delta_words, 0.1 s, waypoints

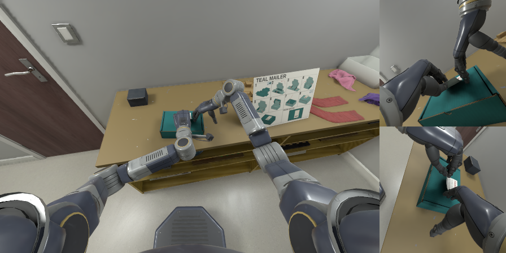R 85 526 468, 8 100 -1, -97 8 25, 96, tips 15 -12 123, 21 105 125, 4 106 125, -13 106 121, -28 105 102. L -25 492 450, -7 76 65, 9 65 -75, 0, tips 15 -40 124, 22 -51 125, 4 -52 125, -12 -48 121, -28 -49 109. Base. Head -1 51. Camera 1414, 0 78 63, 100 0 0

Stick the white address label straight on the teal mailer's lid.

R down 6 tipnear 1 tipright 1t500500500i500501499m499501501r500500500l500500500 L left 1 up 4 away 2 tipaway 0t499491498i499506498m500503499r500501500l500500500 B501500500 E497500
